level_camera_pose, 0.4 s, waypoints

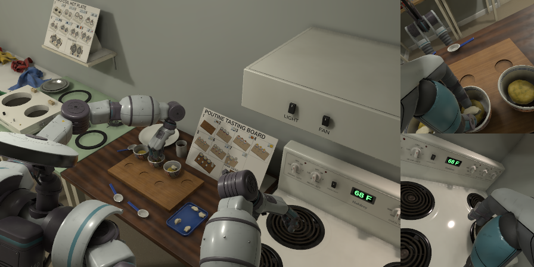R 200 921 784, 0 100 -1, 97 0 25, 119, tips 21 -14 152, 30 130 154, 6 130 155. L -216 1171 1452, -4 99 16, 56 -11 82, 2, tips 22 -43 153, 24 -76 155, 9 -54 86. Camera 1248, 0 58 81, 100 1 0
R550730446500600499597500525119t500500500i500500500m500500500 L446793613496599516556489582002t500500500i500500500m500500500

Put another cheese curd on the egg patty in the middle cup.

L446793612496599516556489582000t500499499i500501500
